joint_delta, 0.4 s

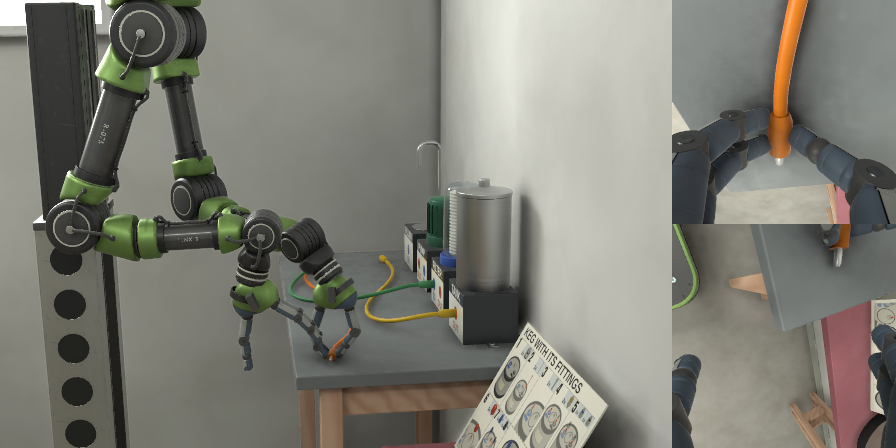R joints 5 -30 122 2 -108 1, 298 -233 920, 41 -1 -91, 91 -10 41, 126, tips 0 -75 146, 12 74 147, -12 74 147. L joints -49 5 83 -19 -51 -135, 406 -145 879, -5 -17 -98, 97 -26 0, 11, tips 0 11 144, 12 -18 146, -12 -16 147. Torso joints 777. Base. Camera 279 -1913 1519, 8 98 -21, 100 -8 -2

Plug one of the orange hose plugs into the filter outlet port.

Ri500500500m500500500 L502506532472445547489t500481491i500520492m500520491 B500500500
